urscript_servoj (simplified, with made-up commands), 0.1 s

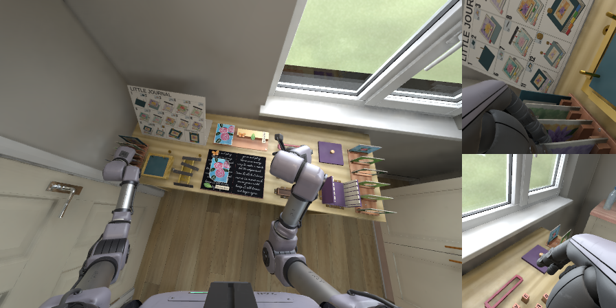R joints 4 -11 138 138 102 -118, 455 -232 1152, 42 8 -90, 18 -98 0, 96, tips 15 -12 123, 26 105 124, 5 106 125, -16 106 122, -40 102 103. L joints 4 27 71 4 -30 -17, 510 569 922, 15 56 -82, -98 22 -3, 0, tips 15 -39 125, 21 -54 127, 5 -53 126, -11 -40 66, -27 -38 60. Torso joints 715. Base. Camera 216 0 1722, 37 0 -93, 1 -100 0
right: servoj([0.0614, -0.1842, 2.4006, 2.4064, 1.7732, -2.0590])
right: rq_move(0)
right: set_thumb([0.015, -0.012, 0.123])
right: set_index([0.026, 0.105, 0.124])
right: set_middle([0.005, 0.106, 0.125])
right: set_ring([-0.016, 0.106, 0.122])
right: set_little([-0.040, 0.102, 0.103])
left: servoj([0.0785, 0.4720, 1.2418, 0.0627, -0.5294, -0.3013])
left: rq_move(255)
left: set_thumb([0.015, -0.039, 0.125])
left: set_index([0.021, -0.054, 0.127])
left: set_middle([0.005, -0.053, 0.126])
left: set_ring([-0.011, -0.040, 0.066])
left: set_little([-0.027, -0.038, 0.060])
set_torso([0.715])
set_base([0.000, 0.000, 0.0000])

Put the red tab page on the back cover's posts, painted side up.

left: set_thumb([0.017, -0.056, 0.118])
left: set_index([0.020, -0.045, 0.123])
left: set_middle([0.005, -0.047, 0.122])
left: set_ring([-0.011, -0.040, 0.063])
left: set_little([-0.027, -0.038, 0.057])
set_base([0.000, 0.000, -0.0002])
